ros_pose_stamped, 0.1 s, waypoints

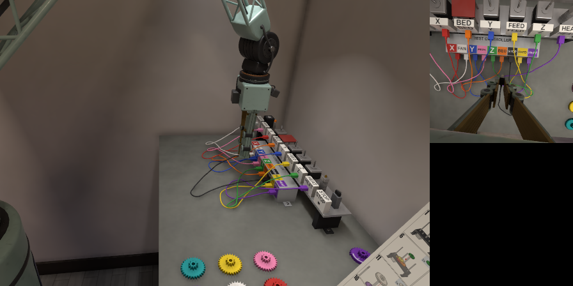R 745 -224 129, 1 1 -100, -77 -64 -2, 15. Base. Camera -18 -588 573, 75 48 -45, 56 -82 8
pose: {position: {x: 0.7450, y: -0.2241, z: 0.1292}, orientation: {x: -0.906, y: 0.423, z: -0.005, w: 0.007}}
gripper: {position: 0.0146}
base: {forward: 0.0000, left: 0.0000, turn_left: 0.000}

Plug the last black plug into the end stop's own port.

pose: {position: {x: 0.7248, y: -0.3045, z: 0.1288}, orientation: {x: -0.905, y: 0.426, z: -0.006, w: -0.001}}
gripper: {position: 0.0000}
